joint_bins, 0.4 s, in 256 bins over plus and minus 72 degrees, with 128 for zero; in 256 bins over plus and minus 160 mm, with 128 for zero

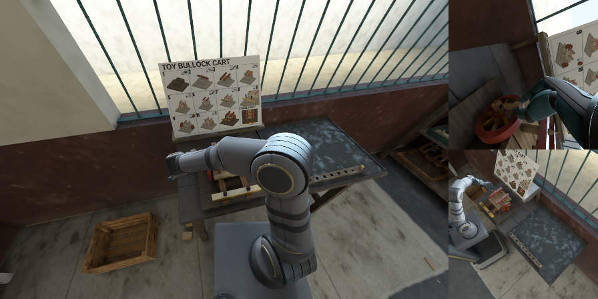R joints -16 20 40 114 -72 59 78, 408 246 903, 13 -42 -90, 98 22 4, 2, tips 13 28 104, 13 50 105, 5 37 53. Torso joints 479. Base. Camera 17 157 1448, 65 -2 -76, -3 -100 0

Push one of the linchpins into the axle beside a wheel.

128 129 128 128 128 127 127 0 128 128 128 128 128 128 128 128 128 128 128 128 128
